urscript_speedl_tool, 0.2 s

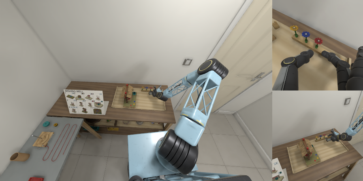R 219 925 771, -21 59 78, 92 -14 36, 25, tips 0 -25 176, 30 125 157, 0 23 178, -30 125 157. Camera 998, 0 76 64, 100 0 0

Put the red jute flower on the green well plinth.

speedl(in_tool([0.034, -0.004, 0.071, -0.01, 0.01, 0.06]), a=5)
rq_move(224)
set_thumb([0.000, 0.024, -0.001])
set_index([0.000, 0.000, 0.000])
set_middle([0.000, -0.022, 0.001])
set_ring([0.000, 0.000, 0.000])
